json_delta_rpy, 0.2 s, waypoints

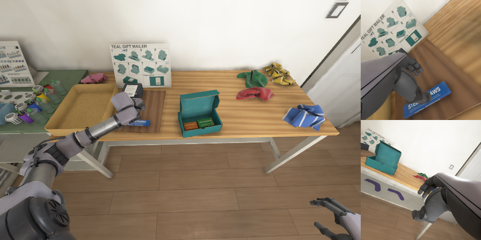R 536 -252 988, 24 38 -89, 75 52 42, 45, tips 15 17 124, 23 77 125, 5 77 125, -11 40 66, -27 38 59. L 462 583 903, -1 0 -100, -78 -63 0, 59, tips 15 -10 124, 24 -84 125, 5 -84 125, -11 -40 66, -27 -38 60. Base. Head 42 52. Camera 216 50 1529, 46 41 -79, 67 -75 0

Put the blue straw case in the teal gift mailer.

{"right": {"position": {"x": 0.9, "y": -0.7, "z": 0.7}, "rotation": {"roll": 0.0, "pitch": -0.1, "yaw": -0.1}, "thumb": {"thumb_x": -0.1, "thumb_y": 0.1, "thumb_z": 0.0}, "index": {"index_x": 0.2, "index_y": 0.8, "index_z": 0.0}, "middle": {"middle_x": 0.0, "middle_y": -0.3, "middle_z": -0.5}, "ring": {"ring_x": -0.2, "ring_y": -0.1, "ring_z": -0.2}, "little": {"little_x": -0.1, "little_y": 0.0, "little_z": -0.3}}, "left": {"position": {"x": 1.0, "y": -0.8, "z": 0.1}, "rotation": {"roll": 0.0, "pitch": -0.1, "yaw": 0.0}, "grip": 0.61, "thumb": {"thumb_x": -0.1, "thumb_y": -0.1, "thumb_z": 0.0}, "index": {"index_x": 0.3, "index_y": -0.3, "index_z": 0.0}, "middle": {"middle_x": 0.0, "middle_y": 0.4, "middle_z": 0.0}, "ring": {"ring_x": -0.2, "ring_y": 0.1, "ring_z": -0.7}, "little": {"little_x": -0.3, "little_y": 0.1, "little_z": 0.1}}, "base": {"forward": -31.9, "left": 11.8, "turn_left": 0.4}}
